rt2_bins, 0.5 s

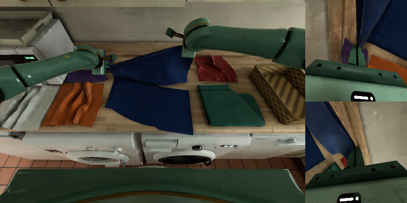R 632 -148 1182, 77 -5 -64, 63 -9 77, 2. L 639 246 1064, 68 -5 -74, -73 5 -68, 3. Base. Head 0 56. Camera 96 0 1523, 56 0 -83, 0 -100 0

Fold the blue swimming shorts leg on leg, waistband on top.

0 118 129 113 128 134 128 254 119 128 114 128 128 127 254 128 128 128 128 128
